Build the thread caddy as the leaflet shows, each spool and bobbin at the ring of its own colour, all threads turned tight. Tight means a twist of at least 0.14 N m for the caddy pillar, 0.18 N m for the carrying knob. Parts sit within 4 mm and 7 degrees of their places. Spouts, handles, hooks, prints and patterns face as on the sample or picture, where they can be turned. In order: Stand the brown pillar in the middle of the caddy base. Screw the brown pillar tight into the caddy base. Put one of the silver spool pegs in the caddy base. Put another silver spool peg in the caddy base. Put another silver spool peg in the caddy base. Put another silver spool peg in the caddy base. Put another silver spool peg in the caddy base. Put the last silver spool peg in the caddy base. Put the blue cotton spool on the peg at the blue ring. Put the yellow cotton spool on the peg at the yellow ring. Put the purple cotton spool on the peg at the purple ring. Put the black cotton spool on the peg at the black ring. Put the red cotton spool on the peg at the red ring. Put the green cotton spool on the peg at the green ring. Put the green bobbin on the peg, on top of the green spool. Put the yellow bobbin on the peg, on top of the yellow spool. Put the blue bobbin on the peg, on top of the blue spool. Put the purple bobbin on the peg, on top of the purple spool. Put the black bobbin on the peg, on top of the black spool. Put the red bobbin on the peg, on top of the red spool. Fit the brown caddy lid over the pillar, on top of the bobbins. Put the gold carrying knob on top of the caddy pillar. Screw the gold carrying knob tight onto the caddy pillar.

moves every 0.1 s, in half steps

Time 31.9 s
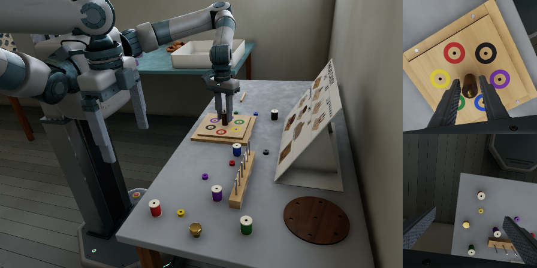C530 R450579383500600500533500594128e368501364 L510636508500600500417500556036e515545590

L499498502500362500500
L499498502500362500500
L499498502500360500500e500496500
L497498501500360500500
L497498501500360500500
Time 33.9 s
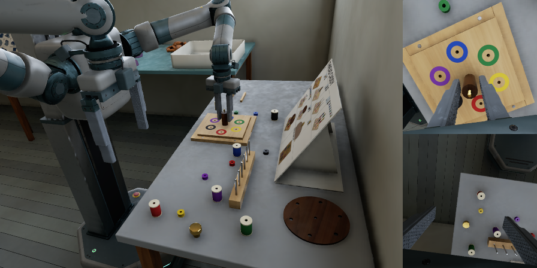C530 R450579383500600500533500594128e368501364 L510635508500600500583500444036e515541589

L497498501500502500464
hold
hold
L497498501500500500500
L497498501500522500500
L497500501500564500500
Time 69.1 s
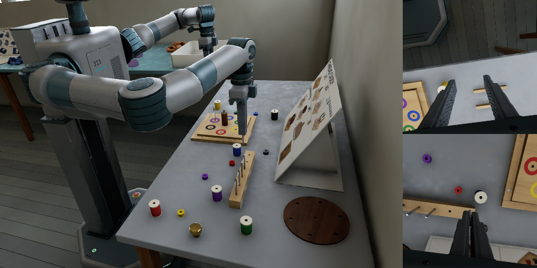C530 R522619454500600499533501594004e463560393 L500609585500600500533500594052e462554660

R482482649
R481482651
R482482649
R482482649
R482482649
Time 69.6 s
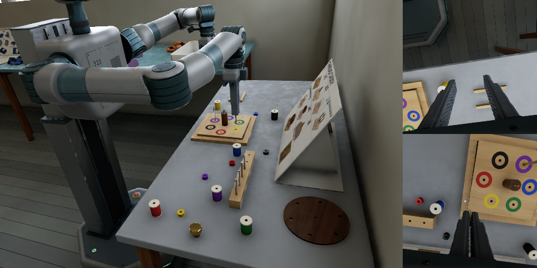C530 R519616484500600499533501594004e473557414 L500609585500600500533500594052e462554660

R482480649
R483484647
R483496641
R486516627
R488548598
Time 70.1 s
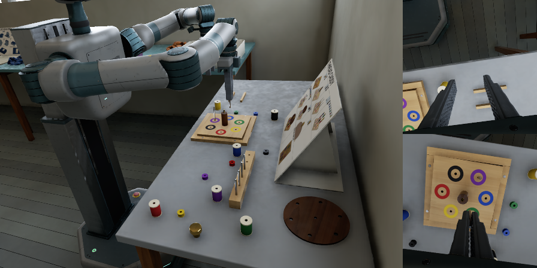C530 R516614514500600499533501594004e479556438 L500609585500600500533500594052e462554660

R491574567
R493580536
R496568516
R498542506503500499500
hold
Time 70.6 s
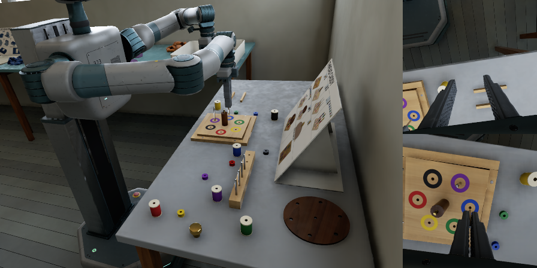C530 R516628523500600500533500594004e480563445 L500609585500600500533500594052e463554660

hold
hold
hold
R494506498
R494514498
R494522498
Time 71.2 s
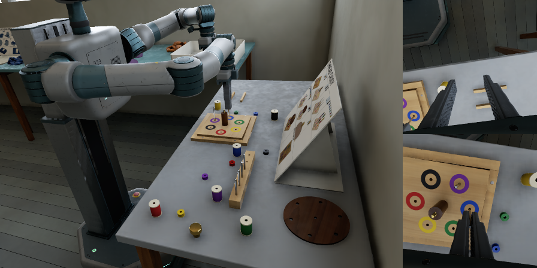C530 R515630523500600500533500594004e480565445 L500609585500600500533500594052e462554660

R496526499
R496528499
R496530499
R496534499
R496536499
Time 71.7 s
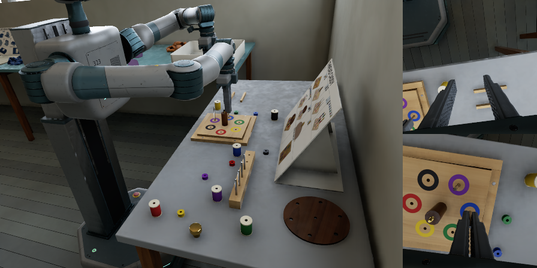C530 R515634523501600500533500594004e480567445 L500609585500600500533500594052e462554660

R496532499
hold
hold
hold
R496512499
R496502499499500502514
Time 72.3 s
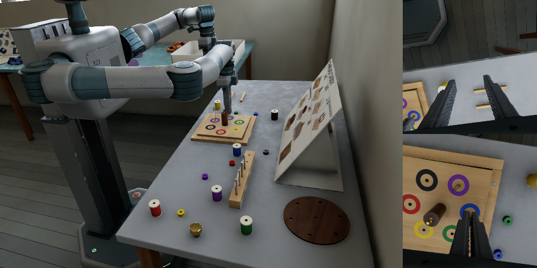C530 R515635523501600500533500594004e480568445 L500609585500600500533500594052e463554660

R496500499
hold
hold
R496490499
R498476499
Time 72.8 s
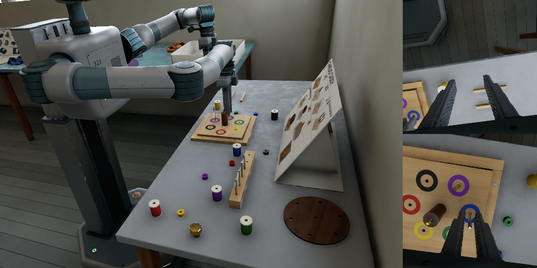C530 R515636523500600500533500594018e480568445 L500609585500600500533500594052e462554660

R498454499
R498422499
R497400497
R498400482
R498418463
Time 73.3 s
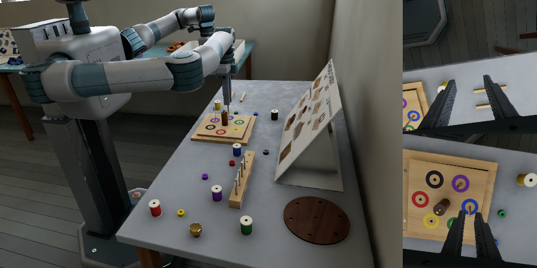C530 R515621522500600500533500594018e480559444 L500609585500600500533500594052e462554660

R500448430
R503474399500500500504
R503492374
R504498359
R504500355
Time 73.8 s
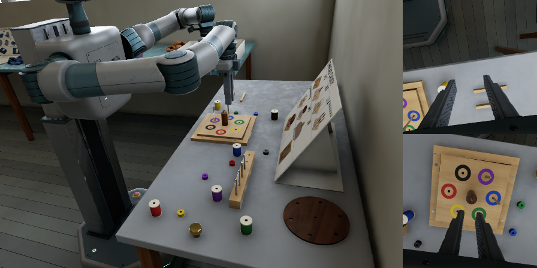C530 R516615503500600500533500594022e477556427 L500609585500600500533500594052e462554660

R505502353
R505502353
R505502353
R505502351
R505502351
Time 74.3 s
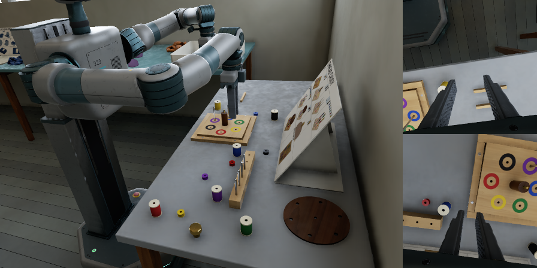C530 R517616473500600500533500594022e469557404 L500609585500600500533500594052e462554660

R505502351
R505502353
R505502353
R506502355
R505506368
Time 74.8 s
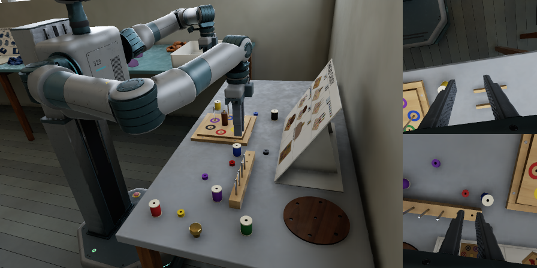C530 R519617444500600500533500594022e457559385 L500609585500600500533500594052e462554660

R504510389
R501520422
R501528451
R498526476
hold
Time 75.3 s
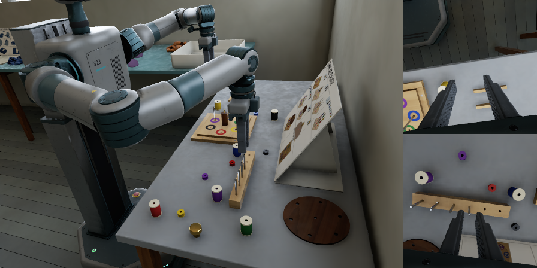C530 R519621428500600500533500594022e451561378 L500609585500600500533500594052e462554660

hold
hold
hold
R499516502
R501536503
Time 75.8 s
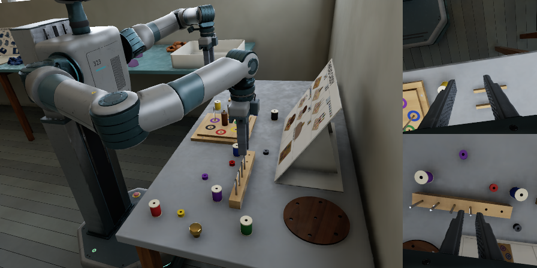C530 R519623428500600500533500594022e451562378 L500609585500600500533500594052e462554660

R499558502
R497566501
R498558499
R498544499
R498526499
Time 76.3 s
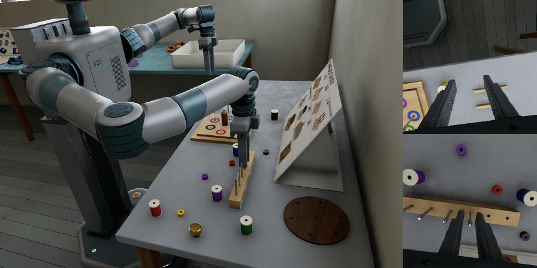C530 R520634428500600500533500594022e451568378 L500609585500600500533500594052e462554660

hold
hold
R496498499500500500478
R496498499
hold
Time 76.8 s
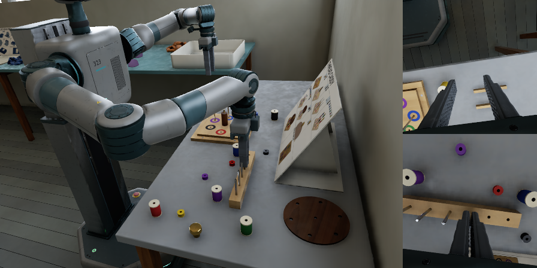C530 R520635428500600500533500594004e451569378 L500609585500600500533500594052e462554660

R498498499
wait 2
R498478499
R498458499
R499432504
R497422514
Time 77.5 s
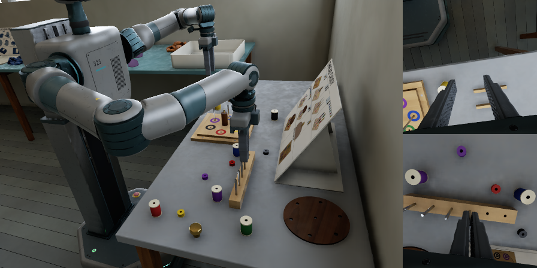C530 R520630428500600500533500594004e451566378 L500609585500600500533500594052e462554660

R499432538
R502454565
R503476597
R506490619
R507498634
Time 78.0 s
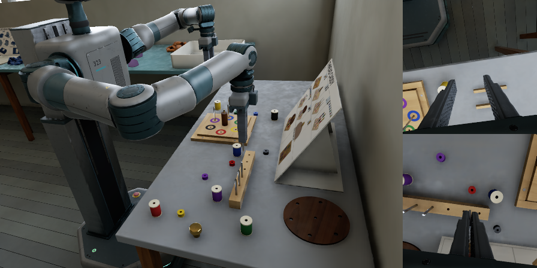C530 R521621445500600500533501594004e457561386 L500609585500600500533500594052e462554660

R504500640
R506502643
R504502642
R506502643
R506502643
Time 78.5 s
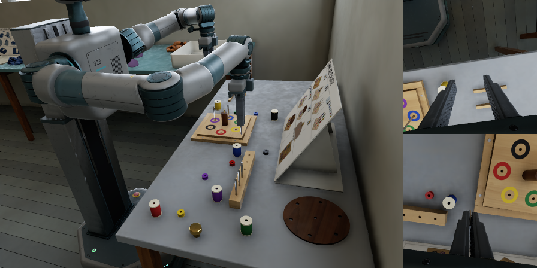C530 R523622473499600499533501594004e469562405 L500609585500600500533500594052e462554660

R506502643
R506500641
R505500638
R505502632
R504510612
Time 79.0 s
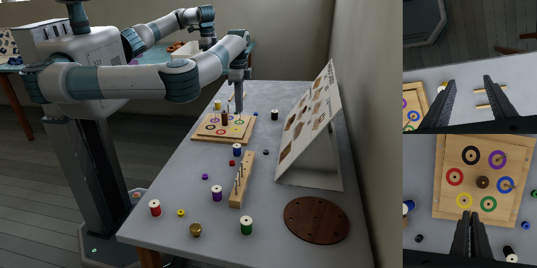C530 R525623502499600499533501594004e478561428 L500609585500600500533500594052e462554660

R503520586
R500530553
R499534527
R498526510
hold
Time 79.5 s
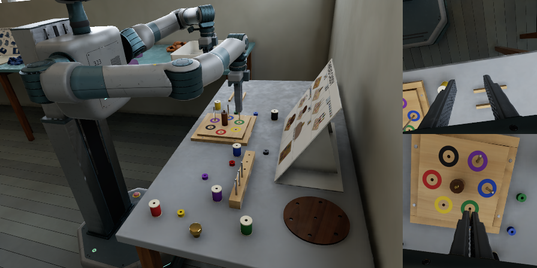C530 R525628511500600500533500594004e479564439 L500609585500600500533500594052e463554660

hold
R496500499
hold
hold
R496506499
R496512499
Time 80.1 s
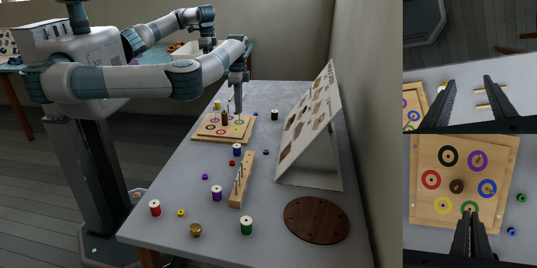C530 R525629511500600500533500594004e479565439 L500609585500600500533500594052e462554660

R496522499
R496526499
R496528499
R496530499
R496534499
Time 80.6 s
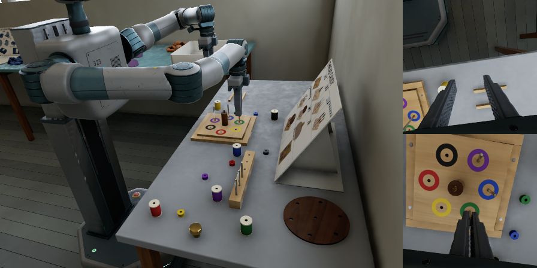C530 R525633511500600500533500594004e479567439 L500609585500600500533500594052e462554660

R496538499
hold
R496524499
hold
hold
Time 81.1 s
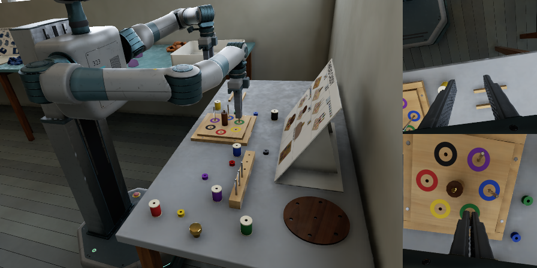C530 R525635511500600500533500594004e479568439 L500609585500600500533500594052e463554660

R496512499
R496502499500500500514
hold
R498500499
R496492499
R496488499
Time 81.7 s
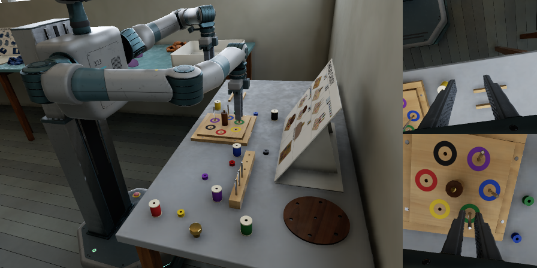C530 R525636511500600500533500594018e479568439 L500609585500600500533500594052e462554660

R496476499
R498454499
R498424499
R497402497
R495402485
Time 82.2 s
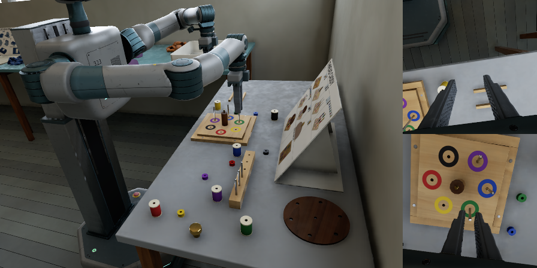C530 R525626511500600500533500594018e479563438 L500609585500600500533500594052e462554660

R493416466
R492446433
R491472403500500500504
R487490376
R486498363
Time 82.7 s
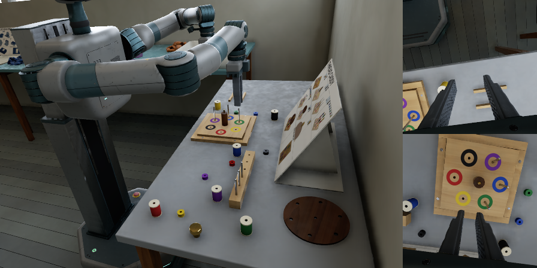C530 R524615498501600500533500594022e477556426 L500609585500600500533500594052e462554660

R484502358
R484502356
R484502356
R485502354
R485502354
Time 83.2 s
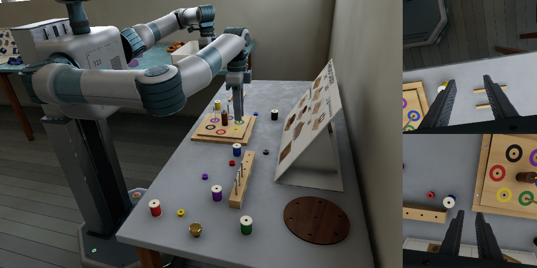C530 R521616469501600500533500595022e468558402 L500609585500600500533500594052e462554660

R485502354
R485502354
R485502354
R485502354
R485504359
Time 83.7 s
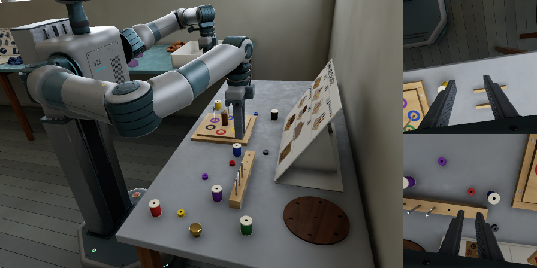C530 R518616440501600500533500595022e455559383 L500609585500600500533500594052e462554660

R487506372
R488510392
R491520424
R494528453
R496526477
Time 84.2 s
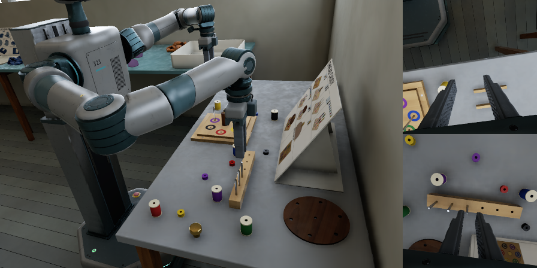C530 R517619420500600500533500594022e445561373 L500609585500600500533500594052e462554660

hold
hold
hold
hold
R497516501
R497536501
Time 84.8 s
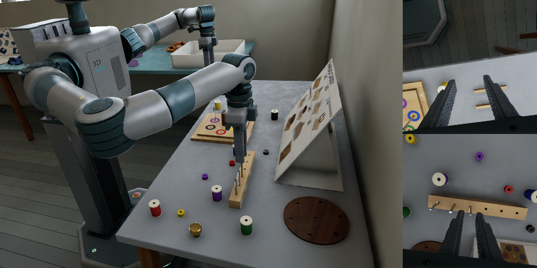C530 R516622418500600500533500594022e445562372 L500609585500600500533500594052e462554660

R497558501
R498566499
R498558499500500500500
R498544499
R498524499
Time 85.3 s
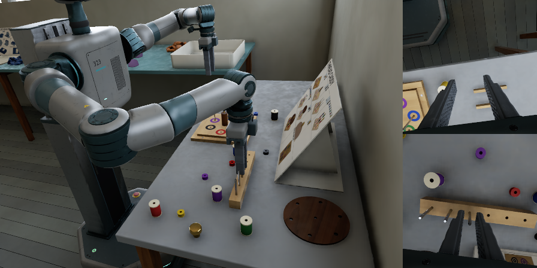C530 R516633419500600500533500594022e445569373 L500609585500600500533500594052e462554660

hold
hold
R496500499500500500478
hold
hold
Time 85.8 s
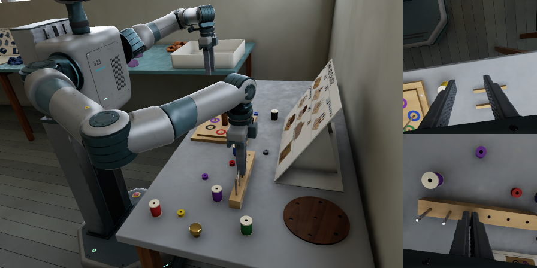C530 R516635419500600500533500594004e445569373 L500609585500600500533500594052e462554660

hold
R498498499
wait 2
R498478499
R497456501
R495430507
R492420516
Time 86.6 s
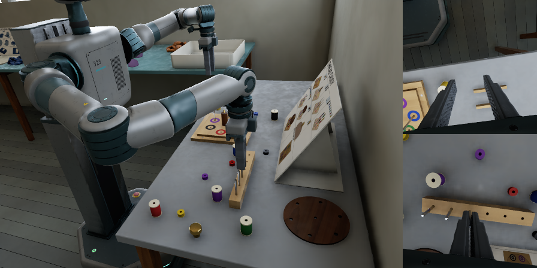C530 R516628419500600499533501594004e445567373 L500609585500600500533500594052e462554660

R486432544
R478454573
R471480604
R465492626
R462500639
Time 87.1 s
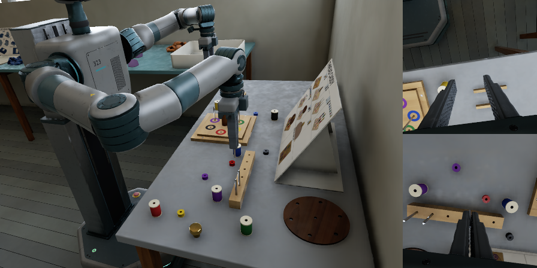C530 R513621434500600499533501594004e450563377 L500609585500600500533500594052e462554660

R460502645e553498560
R458502644
R458502644
R458500644
R460500645
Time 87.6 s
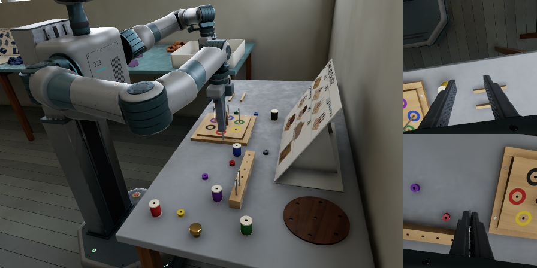C530 R505622463500600499533501594004e461562391 L500609585500600500533500594052e462554660

R460500645
R460502645
R459502643
R461504637
R466508617
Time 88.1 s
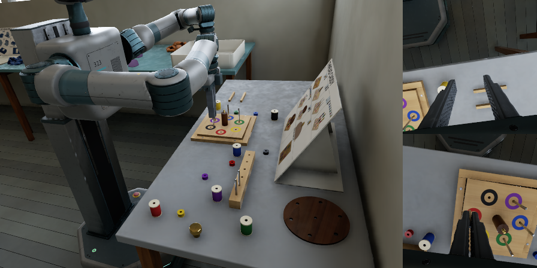C530 R497623495500600499533501594004e473562412 L500609585500600500533500594052e462554660

R472518594
R481528559
R488536532
R494528511
hold
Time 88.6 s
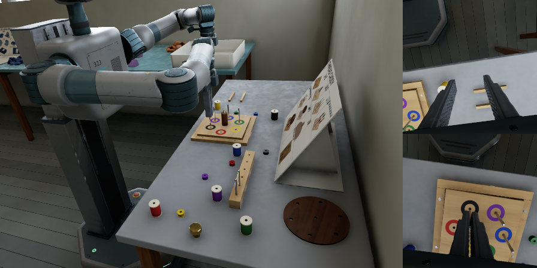C530 R495628505500600499533501594004e476566423 L500609585500600500533500594052e463554660

R498504499
hold
hold
R496506499
R496514499
R496522499
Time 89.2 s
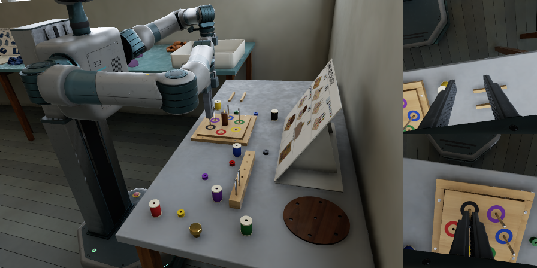C530 R495630505500600500533500594004e476567423 L500609585500600500533500594052e462554660

R499526497
R499528497
R499530497
R498534499
R498538499
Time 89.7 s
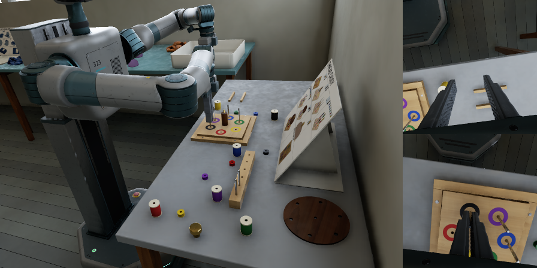C530 R495634505500600500533500594004e476569423 L500609585500600500533500594052e462554660

R498532499
hold
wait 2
R498512499
R498502499502500501514
R498500499
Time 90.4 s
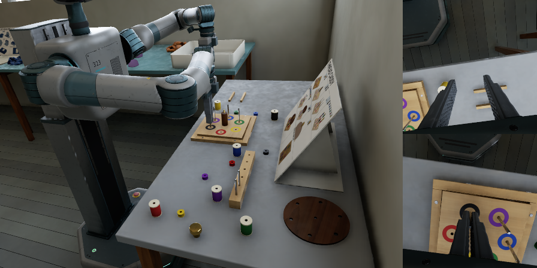C530 R495635505500600500533500594006e476570423 L500609585500600500533500594052e463554660

hold
R496494499
R494490498
R496476499
R498454499
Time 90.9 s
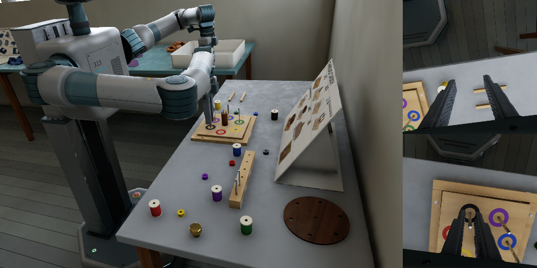C530 R494635505500600500533500594018e476570422 L500609585500600500533500594052e462554660

R498422499
R498398495
R501400481
R506418460
R512450426
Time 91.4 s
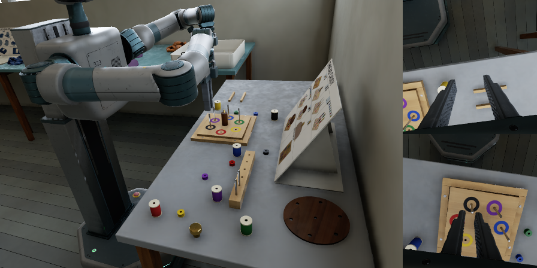C530 R495618503500600500533500594018e476560420 L500609585500600500533500594052e462554660

R519476394500500500504
R524494370
R526500358
R525502354
R526502352
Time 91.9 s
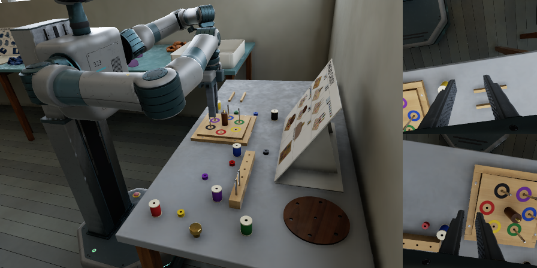C530 R499615482500600501533499595022e467559401 L500609584500600500533500594052e462554660

R526502352
R527502350
R527502350
R527504350
R526504352
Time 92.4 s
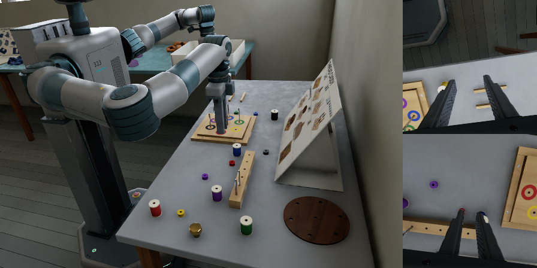C530 R506616449500600501533499595022e454561382 L500609585500600500533500594052e462554660

R526502352
R526502352
R527502355
R525506367
R521510384
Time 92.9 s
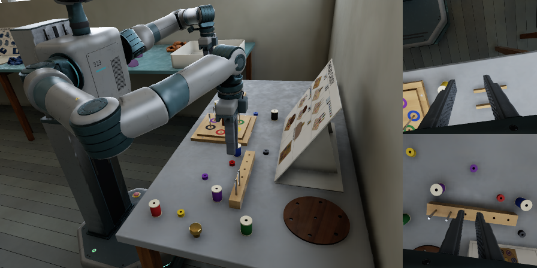C530 R511617420500600501533499594022e443562370 L500609585500600500533500594052e462554660

R512520419
R506528449
R502526477
hold
hold
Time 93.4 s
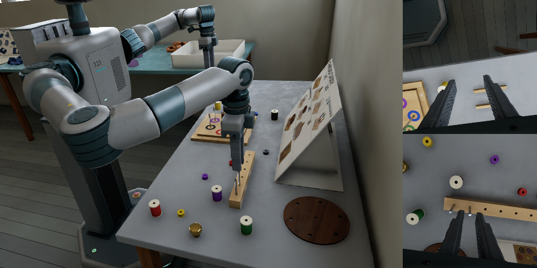C530 R513621409500600501533499595022e439564368 L500609585500600500533500594052e462555660

hold
hold
R498516499
R497536501e503514503
R497556501e503522503
R498564499
